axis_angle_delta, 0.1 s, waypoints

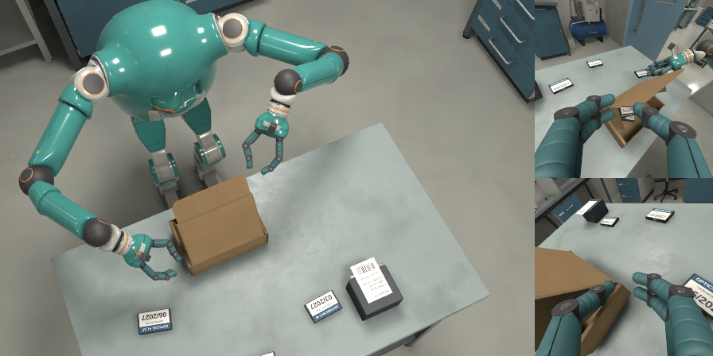R 673 -211 987, 47 62 -63, 60 -74 -29, 24, tips 0 -21 146, 12 20 146, -12 21 147. L 566 95 1147, 55 -62 -56, -67 -72 14, 24, tips 0 21 145, 12 -20 147, -12 -20 147. Base. Camera 1249 -215 2620, -39 19 -90, 42 91 1

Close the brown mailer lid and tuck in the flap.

right position: 5.0 6.0 -4.4; rotation: -0.04 0.96 0.27 12.1; gripper: 2.5; thumb: 0.0 0.0 0.0; index: 0.0 0.1 0.1; middle: 0.0 0.0 0.0
left position: 2.8 -8.9 2.0; rotation: -0.04 0.91 -0.42 3.5; gripper: 2.5; thumb: 0.0 0.0 0.0; index: 0.0 0.0 0.0; middle: 0.0 0.0 0.0
base: 0.0 0.0 0.0
